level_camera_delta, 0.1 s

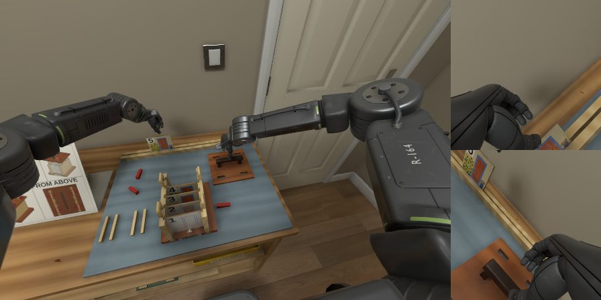R 8 468 466, 0 100 -1, -36 0 93, 36, tips 13 15 104, 18 63 105, 3 64 105, -11 64 102, -23 66 92. L -274 414 553, 15 99 7, 6 6 -100, 22, tips 13 -22 105, 17 -56 105, 3 -56 105, -10 -57 102, -23 -58 91. Base. Head -12 44. Camera 563, 0 70 72, 100 0 0

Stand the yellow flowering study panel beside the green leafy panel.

R500500500500500500499t500500500i500500500m500500500l500500500 L500508500500500500499t500500500l500500500 B500500500
